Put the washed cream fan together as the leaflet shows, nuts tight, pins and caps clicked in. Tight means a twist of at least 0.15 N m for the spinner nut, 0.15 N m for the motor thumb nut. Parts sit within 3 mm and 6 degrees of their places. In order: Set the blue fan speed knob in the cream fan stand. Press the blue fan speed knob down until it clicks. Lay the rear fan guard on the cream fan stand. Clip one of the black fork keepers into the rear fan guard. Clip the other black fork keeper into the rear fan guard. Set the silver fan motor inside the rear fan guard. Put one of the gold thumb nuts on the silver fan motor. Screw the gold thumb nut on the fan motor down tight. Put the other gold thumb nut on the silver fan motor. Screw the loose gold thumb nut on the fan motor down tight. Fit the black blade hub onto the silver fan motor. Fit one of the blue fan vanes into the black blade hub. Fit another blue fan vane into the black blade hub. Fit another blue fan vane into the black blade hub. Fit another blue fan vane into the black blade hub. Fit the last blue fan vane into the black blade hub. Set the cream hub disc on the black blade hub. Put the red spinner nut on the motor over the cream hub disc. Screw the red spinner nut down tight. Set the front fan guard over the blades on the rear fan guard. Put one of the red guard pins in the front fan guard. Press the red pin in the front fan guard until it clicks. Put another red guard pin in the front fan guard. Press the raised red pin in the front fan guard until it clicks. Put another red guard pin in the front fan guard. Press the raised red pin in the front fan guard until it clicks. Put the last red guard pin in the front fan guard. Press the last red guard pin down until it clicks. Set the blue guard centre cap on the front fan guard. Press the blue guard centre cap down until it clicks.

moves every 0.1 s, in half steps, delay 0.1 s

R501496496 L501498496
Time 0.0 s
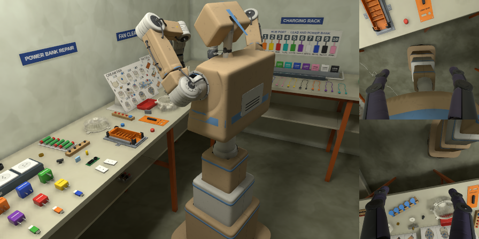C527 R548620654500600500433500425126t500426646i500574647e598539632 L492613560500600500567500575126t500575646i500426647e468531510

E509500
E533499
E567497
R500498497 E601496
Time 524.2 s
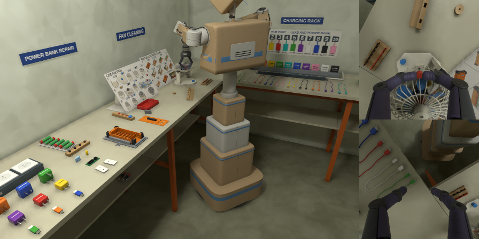C527 R613636783500600500409500458052t500465646i500534647e662546786 L506647779500600498403499474010t500514629i500488630e498560728

hold
L499498496500500500500
hold
hold
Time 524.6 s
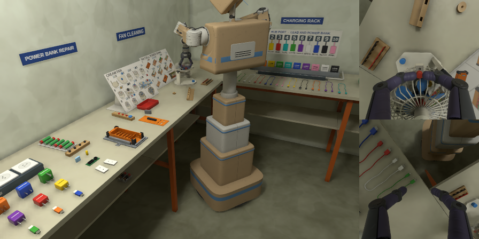C527 R613636783500600500409500458052t500465646i500534647e662546786 L506648779499600499404499474010t500514629i500488630e499561728

hold
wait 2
L497496492
hold
hold
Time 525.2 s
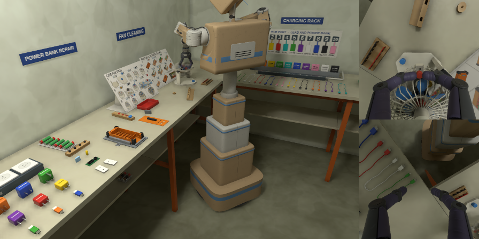C527 R613636783500600500409500458052t500465646i500534647e662546786 L506648779499600499404499474010t500514629i500488630e499561728

L501498494
hold
hold
L500500493
hold
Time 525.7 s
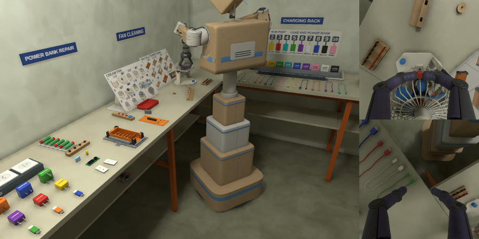C527 R613636783500600500409500458052t500465646i500534647e662546786 L506648779499600499404499474010t500514629i500488630e498561728

L498500494
L498500494
L499502496
L499504496
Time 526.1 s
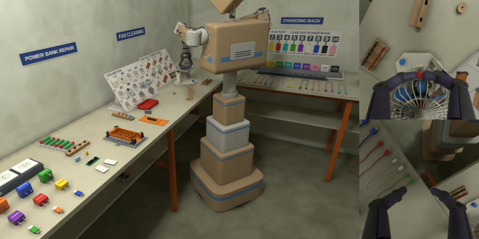C527 R613636783500600500409500458052t500465646i500534647e662546786 L506649779499600499404499473010t500514629i500488630e498561728

L501506494
L500506493
L500506493
L498508494
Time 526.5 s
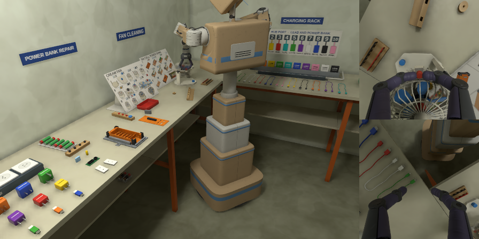C527 R613636783500600500409500458052t500465646i500534647e662546786 L506650779499600499404499474010t500514629i500488630e498562728

L498508494
hold
L499500496
hold
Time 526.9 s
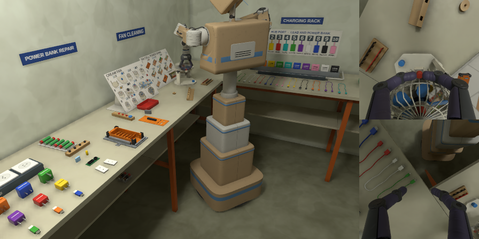C527 R613636783500600500409500458052t500465646i500534647e662546786 L506652779499600499404499474010t500514629i500488630e498563728

hold
hold
Lt500498499i500503499
Lt500501500i500501500
Lt500502500i500498500
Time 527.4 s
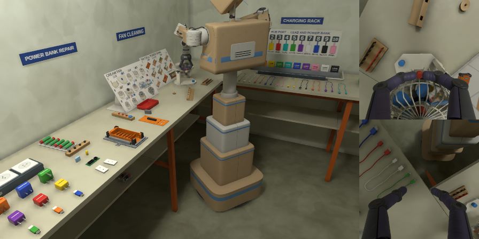C527 R613636783500600500409500458052t500465646i500534647e662546786 L506652779499600499404499474010t500514629i500488630e499563728

Lt500503500i500497500
L498498494
hold
Li500498500
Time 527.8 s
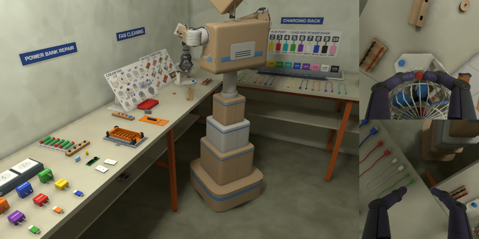C527 R613636783500600500409500458052t500465646i500534647e662546786 L506652779499600499404499473015t500517630i500485630e499563728

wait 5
L499494496
L498488494
L498484494
L498484494
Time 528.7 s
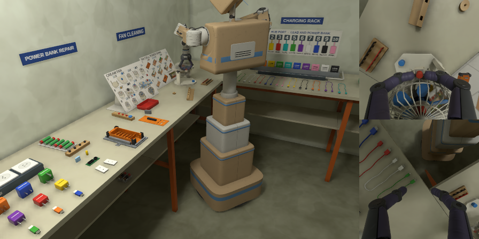C527 R613636783500600500409500458052t500465646i500534647e662546786 L506651779499600499404499474017t500518629i500483630e499563728

L501488494t500495501i500504501
L506492494
L508496494t500495500i500505500
L507498496t500496500i500505500
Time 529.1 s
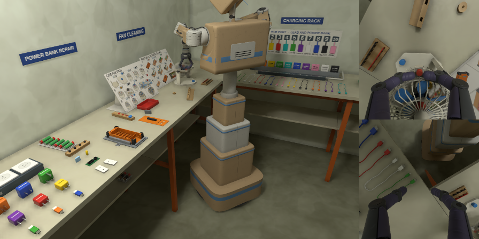C527 R613636783500600500409500458052t500465646i500534647e662546786 L506649779499600499404499473012t500514630i500486631e498562728

L504498495t500497500i500505500
Lt500497500i500505500
Lt500496500i500505500
Lt500496500i500505500
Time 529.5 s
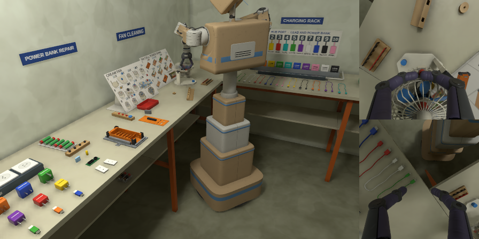C527 R613636783500600500409500458052t500465646i500534647e662546786 L507649779499600499404499474002t500510630i500491631e499562728

Lt500496500
L501500494t500499499i500504498
L501506494t500498498i500505497
L502510492
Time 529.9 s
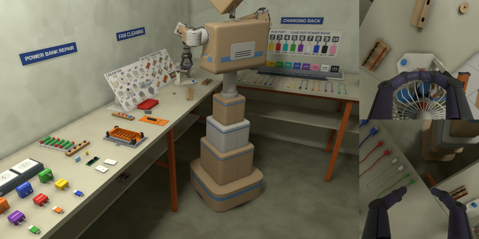C527 R613636783500600500409500458052t500465646i500534647e662546786 L508650779499600499404499474000t500507631i500494631e499562728

L502512492
L500512493t500495497i500509495
L501514494t500488492i500518487
L499512496t500483487i500526478
